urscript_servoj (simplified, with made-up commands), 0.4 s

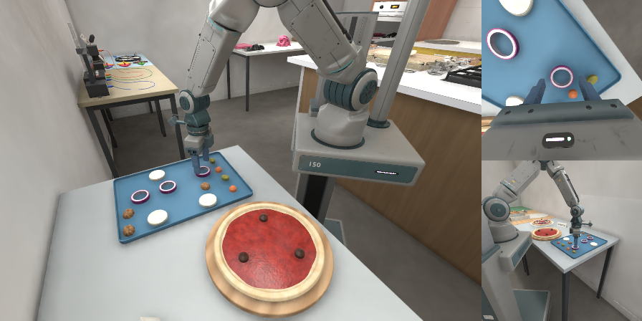R joints 46 44 -35 117 48 33 -24, 178 -433 843, 0 -1 -100, -100 3 0, 67. Torso joints 544. Base. Camera 771 -159 1285, -81 -19 -56, -22 98 -1
servoj([0.8104, 0.7758, -0.6149, 2.0418, 0.8345, 0.5761, -0.4165])
rq_move(100)
set_torso([0.544])
set_base([0.000, 0.000, 0.0000])

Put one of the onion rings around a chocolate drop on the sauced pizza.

servoj([0.8374, 0.8228, -0.5761, 2.0261, 0.8626, 0.5469, -0.4340])
set_base([0.000, 0.000, 0.0002])
